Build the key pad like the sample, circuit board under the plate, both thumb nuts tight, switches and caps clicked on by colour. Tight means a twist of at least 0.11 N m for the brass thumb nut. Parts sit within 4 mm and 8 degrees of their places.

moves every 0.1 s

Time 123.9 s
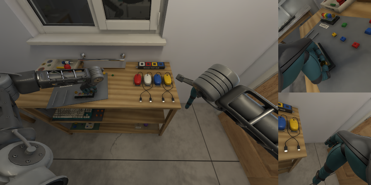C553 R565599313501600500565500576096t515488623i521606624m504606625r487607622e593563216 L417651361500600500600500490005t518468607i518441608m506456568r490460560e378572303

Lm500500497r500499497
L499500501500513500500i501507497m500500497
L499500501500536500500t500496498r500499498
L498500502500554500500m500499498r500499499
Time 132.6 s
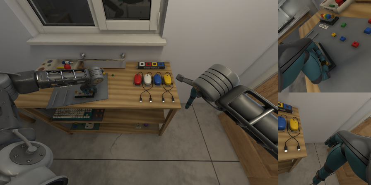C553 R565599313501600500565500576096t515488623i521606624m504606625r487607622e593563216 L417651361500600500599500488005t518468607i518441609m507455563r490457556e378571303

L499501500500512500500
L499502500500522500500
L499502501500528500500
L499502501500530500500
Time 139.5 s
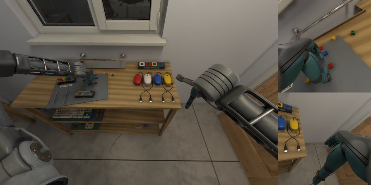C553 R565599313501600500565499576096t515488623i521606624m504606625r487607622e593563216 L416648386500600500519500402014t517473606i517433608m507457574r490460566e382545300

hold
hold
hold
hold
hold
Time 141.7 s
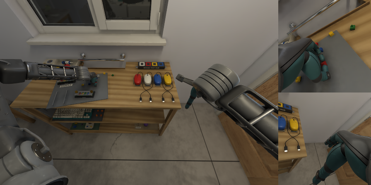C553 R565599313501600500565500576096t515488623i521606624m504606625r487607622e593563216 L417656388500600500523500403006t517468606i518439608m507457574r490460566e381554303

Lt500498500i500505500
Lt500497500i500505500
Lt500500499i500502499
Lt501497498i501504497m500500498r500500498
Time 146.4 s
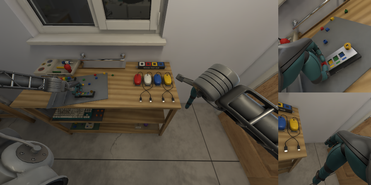C552 R560597316501600500565500576096t515488623i521606624m504606625r487607622e589561218 L393649363501600498498498400004t518468607i518442608m507455563r490458556e370532285

L500506498t500489494i502511494
L501509497t500487492i503514492
L501511496
L501510496t501487493i503514492r500499500
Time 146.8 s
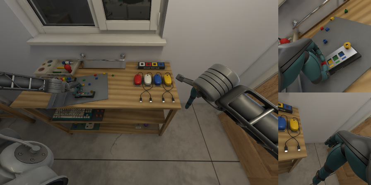C553 R565599314501600500565499576096t515488623i521606624m504606625r487607622e593563215 L397652360501600499499499400004t518468606i518441608m507455563r490458556e374536281

hold
hold
L500505498t500493497i501508497
L500499500t499500500i500501500r500501500
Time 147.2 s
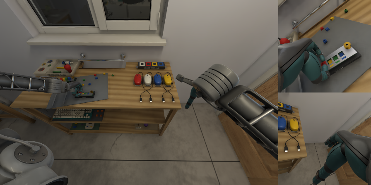C553 R565599313501600500565499576096t515488623i521606624m504606625r487607622e593563215 L397652360501600498499498400004t518468607i518441608m507455563r490457556e374536281

L500490501t500503500i500498500
L499482506t500505500i500496500
L494481522501498500500t500506501i499491500m500501503r500501502
L490487539501497500500t500503500i499493500m500501506r500501505
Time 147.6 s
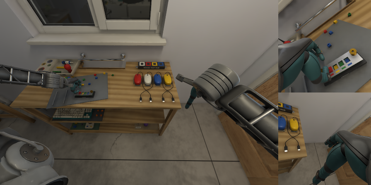C552 R560597316501600500565499576096t515488623i521606624m504606625r487607622e589561218 L391644368501600498500498400013t517473607i518435608m507456565r490458558e374528287

L487495549501496500500m500500506r500502506
L488502548501496501500m500500506r500501506
L491511533502497501500m499500505r500501504
L496516516501498501500r500500503
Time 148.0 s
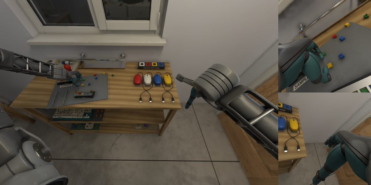C553 R565599314501600500565499576096t515488623i521606624m504606625r487607622e593563215 L392648381500600500505500400014t517473606i517432608m506457573r490460565e388532297

L498513504501498500500m500500502
hold
hold
hold
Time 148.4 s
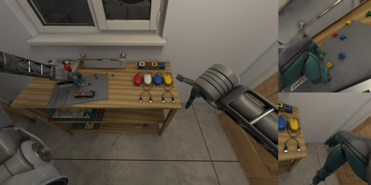C552 R560597316501600500565499576096t515488623i521606624m504606625r487607622e589561218 L387648385500600500506500400014t517473606i517432608m506457574r490460566e381533301

hold
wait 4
L502503501
L503507503500501500500
L503511503
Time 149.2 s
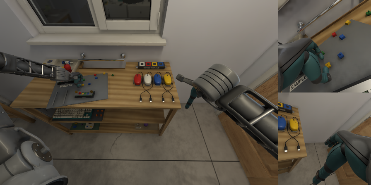C552 R560597316501600500565500576096t515488623i521606624m504606625r487607622e589561218 L388649385500600500506500400014t517473606i517432608m506457574r490460566e381535301

L502512502
L501511500
L500508500
hold
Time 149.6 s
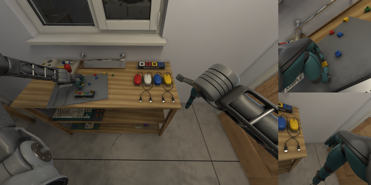C552 R560597316501600500565500576096t515488623i521606624m504606625r487607622e589561218 L388653386500600500505500400014t517473606i517432608m506457574r490460566e379539302

L500501501
hold
L500500500499500500500
hold
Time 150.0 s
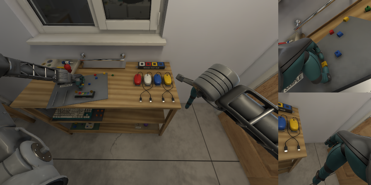C552 R560597316501600500565500576096t515488623i521606624m504606625r487607622e589561218 L388654386500600500505500400014t517473606i517432608m506457574r490460566e379539302

hold
hold
Lt500495500i500505500
hold
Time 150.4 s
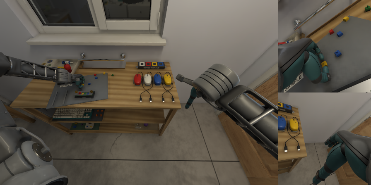C552 R560597316501600500565500576096t515488623i521606624m504606625r487607622e589561218 L388654386500600499505499400010t517471606i517435608m506457574r490460566e380539303

Li501505500
Li501505500
Lt500499500i501505500
Lt500498500i500505500
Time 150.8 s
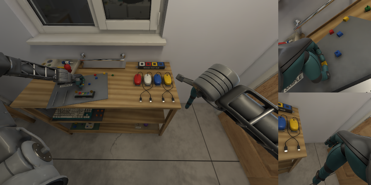C552 R560597316501600500565500576096t515488623i521606624m504606625r487607622e589561218 L388654386500600499505499400004t517468606i519441608m506457574r490460566e380539302

Lt500497500i500505500
Lt500500499i500501500
Lt501498498i501503498m500500499r500500499
Lt501496497i501505496m500500497r500500497
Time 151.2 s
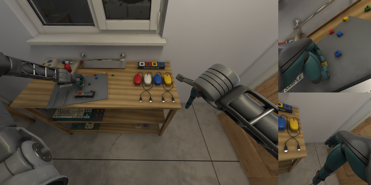C552 R560597316501600500565500576096t515488623i521606624m504606625r487607622e589561218 L388654386500600499505499400004t518468606i519442608m507457574r490460565e380539302

Li501504497
Li501505497m500500497r500500497
Lm500500497r500500497
Lm500500497
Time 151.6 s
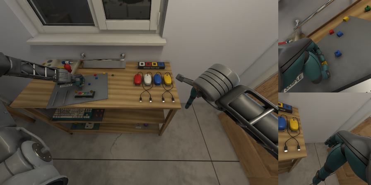C552 R560597316501600500565500576096t515488623i521606624m504606625r487607622e589561218 L388654386500600499505499400003t518467606i519442608m507456569r490460561e380539302

Lt499497498m500500497r500500497
L500499500
L500492500m500500497r500499497
L500483499
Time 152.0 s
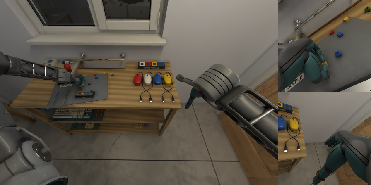C552 R560597316501600500565500576096t515488623i521606624m504606625r487607622e589561218 L388653386500600499505499400003t518467607i519442608m507456567r490459558e380538302

L502473493500501500500m500500497r500499498
L506470484
L512478470500502500500
L516490459500502500500m500499499r500498499e478489465
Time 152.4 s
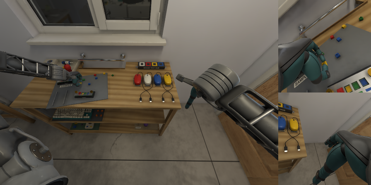C553 R565599314501600500565499576096t515488623i521606624m504606625r487607622e593563216 L395644374500600500503500400003t518467607i519442608m507456564r490458556e386530293

L519499455500502500500e474498465
L517503459500502500500e479501471
L512508472e484506483
L506511484e489509493
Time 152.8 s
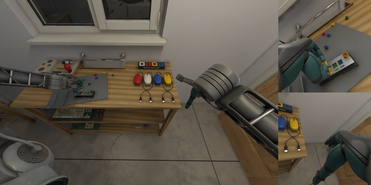C552 R560597316501600500565500576096t515488623i521606624m504606625r487607622e589561218 L397644364500600500501500400004t518467607i519442608m507455563r490456555e372528284

L502509495499501500500
hold
hold
hold
hold
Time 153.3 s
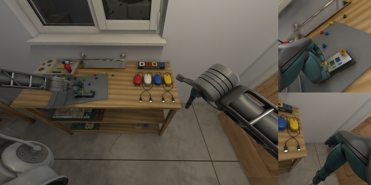C553 R565599313501600500565500576096t515488623i521606624m504606625r487607622e593563216 L401648360500600499500499400004t518467607i519442608m507455563r490456555e376532281

L500500500
L500501500500499500500
L500503500500498500500
L500503500500498499500
L500503501500498499500
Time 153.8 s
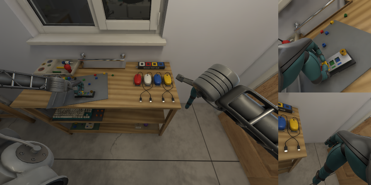C553 R565599313501600500565500576096t515488623i521606624m504606625r487607622e593563216 L401649360501600500503500400004t518467607i519442608m507455563r490456555e375533281

L499503501
L500505500
L500505499
L500504500
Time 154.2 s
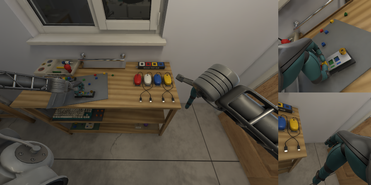C553 R565599313501600500565500576096t515488623i521606624m504606625r487607622e593563216 L401650360501600499503499400004t518467607i519442608m507455563r490456555e374535282

L500504500
L500504500
hold
hold
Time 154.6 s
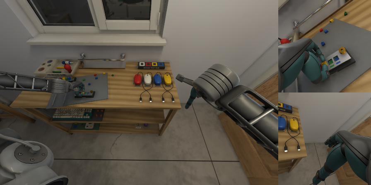C553 R565599313501600500565500576096t515488623i521606624m504606625r487607622e593563216 L401651360501600500503500400004t518467606i519441608m507455563r490456555e374536282

L500501500t500498499i501504498
Lt500499499i500501499
Lt500501500i500499500
L500500500t500504501i499497500
